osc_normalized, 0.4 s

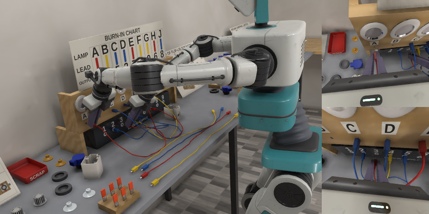R 645 66 843, 59 4 -81, -16 -97 -17, 11. L 678 264 932, 56 -16 -81, -16 -98 9, 11. Base. Camera -138 1121 1393, 47 -81 -35, -88 -46 -11

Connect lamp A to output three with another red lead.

[0.026, -0.011, -0.004, -0.003, -0.001, 0.010, 1.00, 0.025, -0.008, 0.002, 0.002, 0.006, -0.001, 1.00, 0.000, 0.000, 0.000]
